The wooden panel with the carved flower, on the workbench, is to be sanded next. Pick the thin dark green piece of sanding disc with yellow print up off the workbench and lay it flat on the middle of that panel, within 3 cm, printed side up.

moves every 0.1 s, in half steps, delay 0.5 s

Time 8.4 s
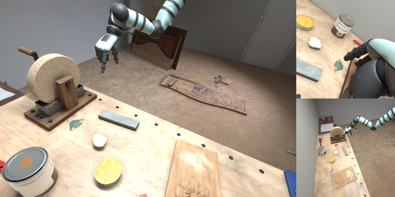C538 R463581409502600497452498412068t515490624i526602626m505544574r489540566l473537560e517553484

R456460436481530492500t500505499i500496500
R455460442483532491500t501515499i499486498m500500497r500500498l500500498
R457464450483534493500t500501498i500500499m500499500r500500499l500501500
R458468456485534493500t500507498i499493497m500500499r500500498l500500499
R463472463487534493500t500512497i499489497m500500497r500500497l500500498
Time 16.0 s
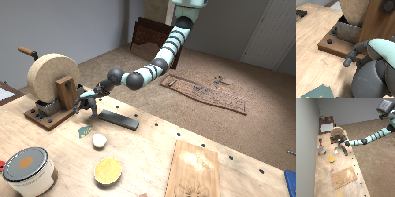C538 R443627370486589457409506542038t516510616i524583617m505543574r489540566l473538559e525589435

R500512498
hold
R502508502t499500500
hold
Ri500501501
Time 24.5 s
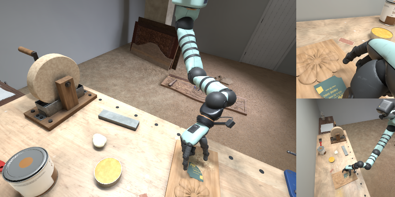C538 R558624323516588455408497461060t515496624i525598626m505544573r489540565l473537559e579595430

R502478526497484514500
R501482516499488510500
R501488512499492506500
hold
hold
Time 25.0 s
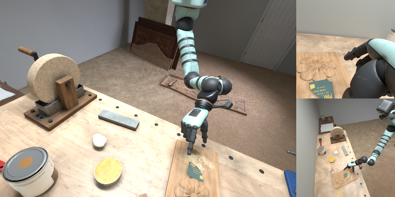C538 R559613332511588453422478442072t515487623i526605624m505544574r489540566l473538559e579607438

hold
hold
hold
hold
hold
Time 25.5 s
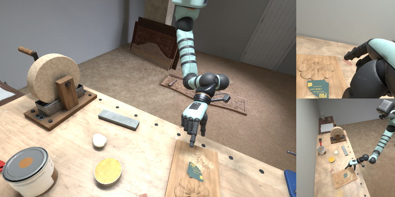C538 R559610336508588453428472436072t515487623i526605624m505544574r489540566l473538559e578610442

hold
hold
hold
hold
hold
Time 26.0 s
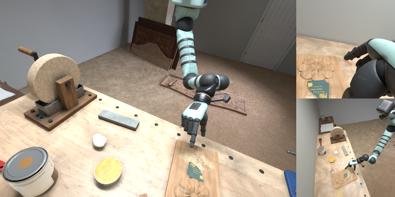C538 R559610336508588453428472436072t515487623i526605624m505544574r489540566l473538559e578610442

hold
hold
hold
hold
hold
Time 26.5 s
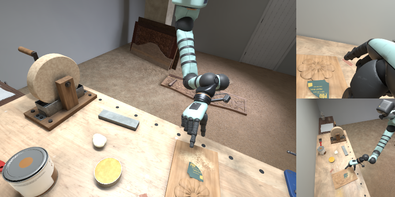C538 R559610336508588453428472436072t515487623i526605624m505544574r489540566l473538559e578610442

done
